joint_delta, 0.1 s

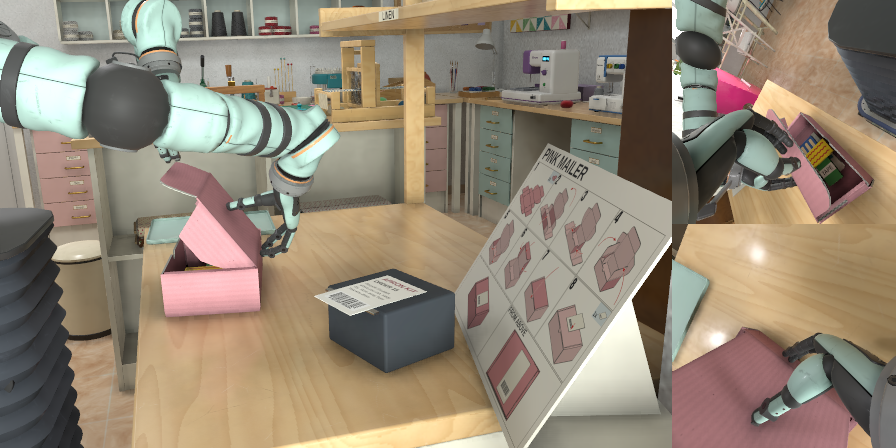R joints 79 29 -75 59 140 -88 77, 495 0 876, -79 44 -43, 54 15 -83, 80, tips 12 -7 104, 18 85 106, 3 85 106. L joints 62 31 -36 122 114 -123 32, 382 29 999, 17 20 -96, 5 98 21, 15, tips 12 -25 104, 18 -54 105, 3 -53 105. Torso joints 241. Base. Camera 458 -1001 1142, 17 95 -26, 98 -18 -3

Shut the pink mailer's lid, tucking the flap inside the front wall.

R500500500501500500500499t500500500i500501500m500500500 L476497490517473503491501t500500500i500500500m500500500 B500500500
